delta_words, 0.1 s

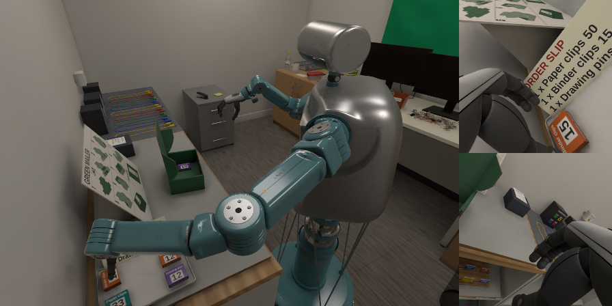R -18 508 1157, -26 97 2, -96 -26 10, 50, tips 14 14 124, 21 79 126, 4 79 125. L -342 604 400, -19 97 -12, 55 1 -84, 67, tips 15 -5 124, 21 -88 125, 4 -88 125. Base. Camera 1493, -1 54 84, 100 1 0

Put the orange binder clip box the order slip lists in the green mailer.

R right 0 open 1t500500500i501501500m500500500 L left 3 down 2 near 5 tipnear 1 tipleft 1 open 1t500500500i500501500m500500501 B500500500
